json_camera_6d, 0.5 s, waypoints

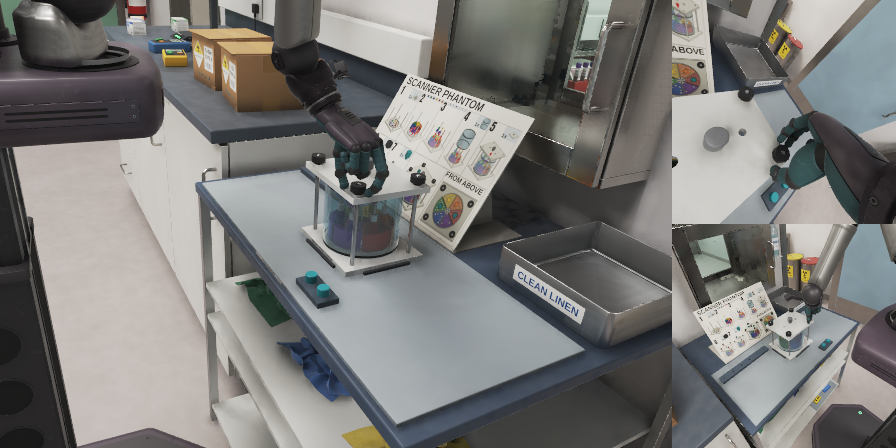R 38 -67 949, -1 90 43, 86 23 -46, 36, tips 14 21 125, 24 72 125, 6 73 125, -10 40 65, -22 40 58. Base. Camera 1317, 6 -89 -44
{"arm": {"position": [0.038, -0.067, 0.949], "rotation": [0.513, -0.364, 0.777, 0.859, 0.230, -0.458], "gripper": 0.036, "thumb": [0.014, 0.021, 0.125], "index": [0.024, 0.072, 0.125], "middle": [0.006, 0.073, 0.125], "ring": [-0.010, 0.040, 0.065], "little": [-0.022, 0.040, 0.058]}, "base": [0.000, 0.000, 0.000]}

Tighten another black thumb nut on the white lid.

{"arm": {"position": [0.041, -0.101, 0.939], "rotation": [0.379, -0.402, 0.834, 0.925, 0.171, -0.338], "gripper": 0.036, "thumb": [0.015, 0.022, 0.125], "index": [0.024, 0.072, 0.126], "middle": [0.006, 0.073, 0.125], "ring": [-0.010, 0.040, 0.066], "little": [-0.021, 0.039, 0.060]}, "base": [0.000, 0.000, 0.000]}
